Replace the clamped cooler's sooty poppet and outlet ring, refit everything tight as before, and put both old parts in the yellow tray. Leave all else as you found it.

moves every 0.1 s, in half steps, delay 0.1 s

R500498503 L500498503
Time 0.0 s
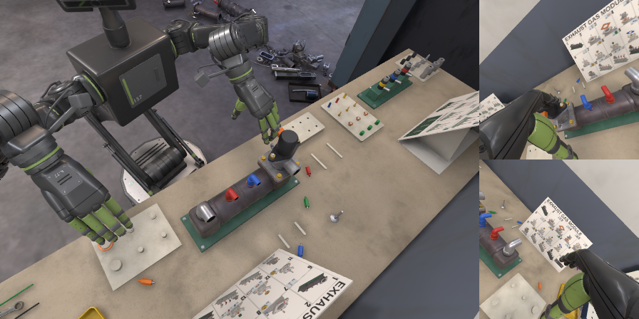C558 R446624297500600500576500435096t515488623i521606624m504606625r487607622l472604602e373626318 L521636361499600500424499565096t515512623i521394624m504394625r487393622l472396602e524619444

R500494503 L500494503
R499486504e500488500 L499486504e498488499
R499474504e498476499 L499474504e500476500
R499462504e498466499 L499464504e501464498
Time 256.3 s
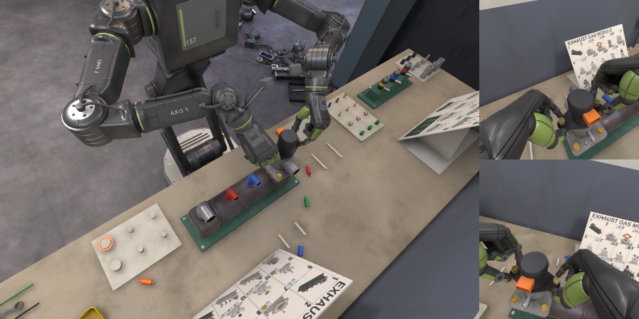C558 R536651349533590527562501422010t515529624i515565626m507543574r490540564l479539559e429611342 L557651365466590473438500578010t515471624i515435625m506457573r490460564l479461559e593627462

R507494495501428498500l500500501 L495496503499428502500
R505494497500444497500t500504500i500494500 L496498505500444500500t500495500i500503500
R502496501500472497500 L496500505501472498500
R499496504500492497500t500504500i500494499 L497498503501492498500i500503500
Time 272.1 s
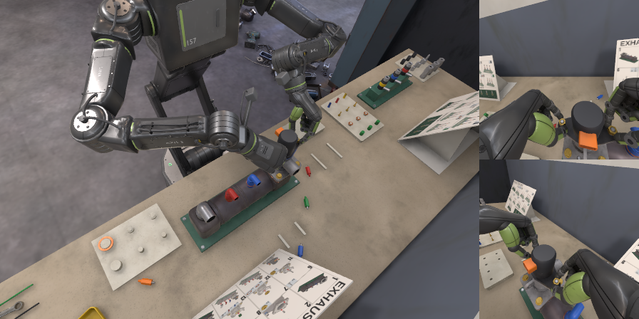C558 R537651348518590540591500458002t515534624i516559626m507543573r490540564l478539558e431621344 L558651365482590460409500542003t515466624i516441626m506456574r490460565l479461559e589628453

R493498505499544502500i501492498m500500497r500500497l501501497 L500498500502544501500t500496499m500500497r500500497l501500497
R492500507500568500500m500500497r500500497 L503500500500570500500m500500497r500499497
R492500509500580500500m500500497l500500498 L504500498500582500500i501506498m500500497l500499498
R492500509500586503500m500500497r500501497l500500498 L503500497502586501500t501495499i501508498m500500497r500499498l500499498e518478538
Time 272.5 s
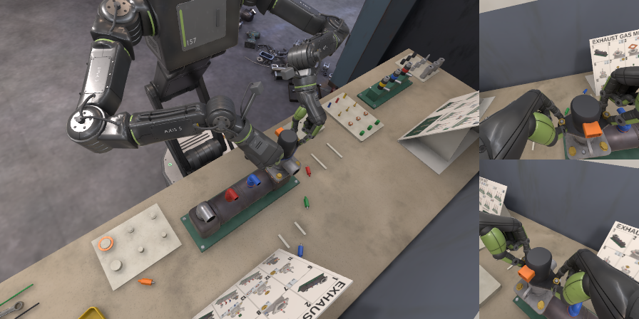C558 R537651349534590528564500423001t515536624i515560626m507544569r490540560l479540555e430622344 L558651365466590473437499578002t515465624i516441626m506456569r490459561l479461555e594626463

R494500508500586500500 L501500496500584500500m500500497r500499498e511472514
R495498509500582500500t500504499m500500498 L501502496500580500500t500496499l500500498
R497498507500560500500t500502499i500496499m500500499r500500501 L500500497500558500500t500498499i500503499m500500499l500500499
R496498505499528502500t500501500i500501500m500500501r500499501l500500501 L497500500499526502500t499500500i500499500m500500502r500501501l500500501
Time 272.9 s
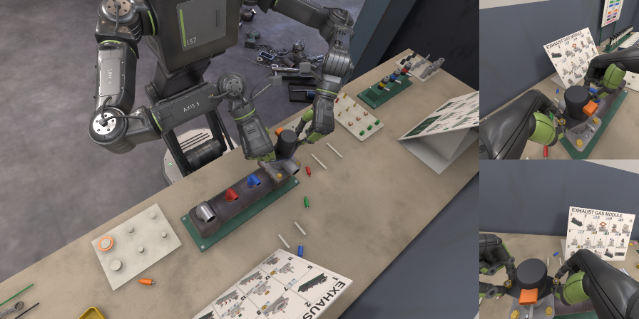C558 R537651349544590506513500401002t515535624i516559626m507544566r490541559l478540553e442625346 L558651364457590495487500599003t516466624i516442626m506456567r490459559l478460553e595622463

Rt500498500i499503500 Lt500501500i500496500m500500502
Rt500496500i499505500 Lt500503500i500495500
Rt500496500i499505500 Lt500504500i500496500
Rt501498500i500503500 Lt500502500
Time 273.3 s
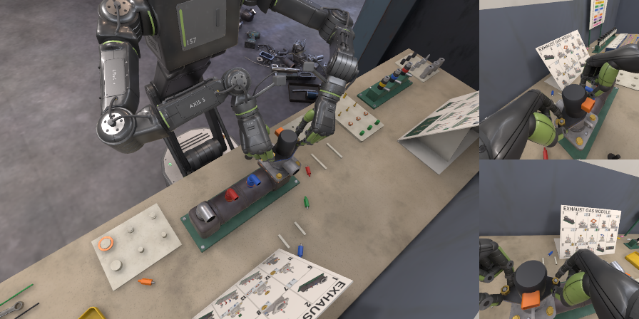C558 R536651349544590504509500400008t515531624i515564626m507544568r490540560l478540554e443625346 L558651364456590495490500599008t515469624i516438626m506456569r490460560l478460555e595623464

Rt500499500m500500502r500500502l500500502 Li500497500
Rt500499500i500500499l501499503 Li499497500
Rt500498500r500500502
Rm499500502r500500502l501499503 Li499497501
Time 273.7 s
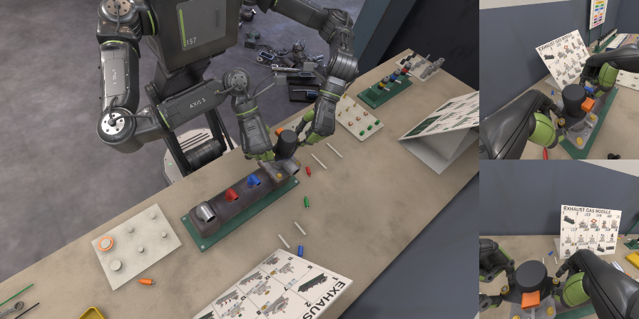C558 R536651349543590504510500400009t515530624i515565625m507544570r490540562l479539557e443624346 L558651364456590495490500599009t515470624i516436625m506456569r490460560l478460555e595623464

R500500500500478500500m499500502r500500502 L497500503501480498500
R501500496500446500500m500500502r500500502 L498500506501448498500e503506515
R498498493503424500500m500500502r500500502 L494498508500426500500
R498496496503416500500m500500502r500500502l500501501 L492494507498416499500i500501500
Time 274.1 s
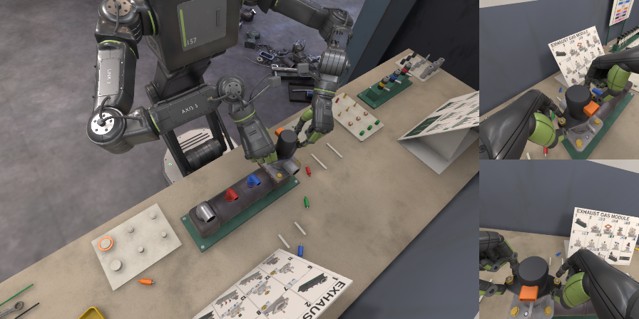C558 R537652349539590519543501410011t515529624i515565625m506544572r490540564l479538559e434623345 L558651365460590482458499591010t515470624i515434626m506456569r490460560l478460555e595624466

R501496496501414498500m500500502e463482495 L491494505498414499500r500500501
R505496494500418497500i500499500e484476495 L493496505497418500500t500501500i500501499m500500502r500500502l500500502
R505496494500424497500t500502500i500497500m500500501 L495496503499422502500t499497500i500507499m500501506r500500506l501501505
R504494498501448496500t500503500i501495500 L497496503500448500500t499496500r500500505
